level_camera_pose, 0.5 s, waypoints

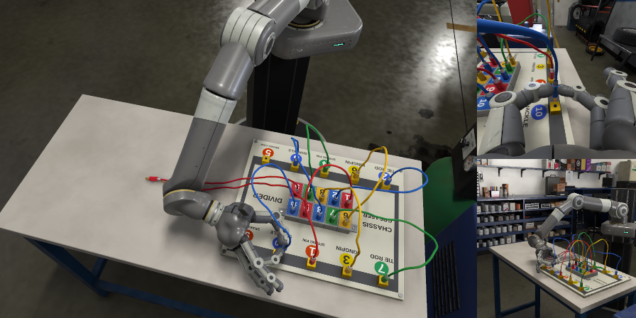R 107 839 309, 89 29 -36, -38 0 -93, 4, tips 0 -16 158, 30 95 176, 0 11 160, -30 95 176. Base. Camera 919, 0 83 56, 100 0 0
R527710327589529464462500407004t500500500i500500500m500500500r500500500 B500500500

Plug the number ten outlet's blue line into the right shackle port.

R526714327588529464462500407000t500515491m500474481
